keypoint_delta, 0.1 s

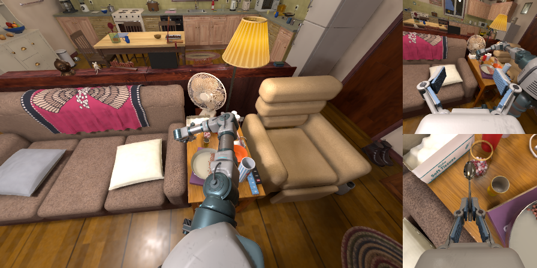R -56 816 645, 37 77 51, 82 -1 -58, 7. L -476 383 -129, 25 7 97, 96 -17 -24, 96. Base. Head -72 50. Camera 915, 0 77 64, 100 0 0

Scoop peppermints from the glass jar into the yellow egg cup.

R493482520526498489514498489 L500500500 B500500500 E501500
